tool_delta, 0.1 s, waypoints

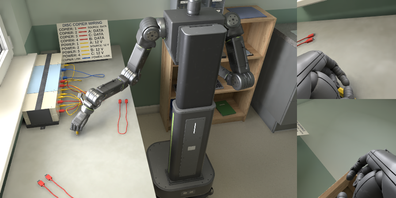R 271 848 1577, -43 49 76, -46 -84 28, 13, tips 14 21 90, 14 57 91, 6 37 62, -9 34 55, -18 32 51. L -370 958 982, -31 94 15, 45 0 89, 0, tips 15 -32 90, 15 -47 92, 5 -36 63, -8 -34 56, -18 -33 51. Base. Camera 1783, 0 62 79, 100 -1 0

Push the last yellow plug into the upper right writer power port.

R500500501500500501501i500500500m500500500r500500500l500500500 L504500513500499500500t500500500i501500499m500500500r500500500l500500500 B499500501
